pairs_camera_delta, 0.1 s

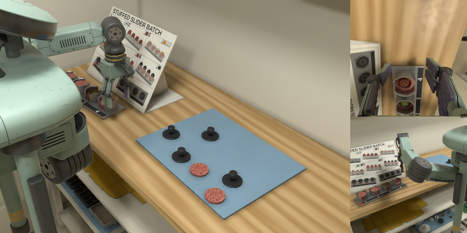R -199 -64 1331, -3 83 55, -70 38 -61, 72. Base. Camera 757, 2 -84 -54

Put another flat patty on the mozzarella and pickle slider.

position x=+41 y=+24 z=-35 rotation rx=-0.5 ry=+0.3 rz=-0.3
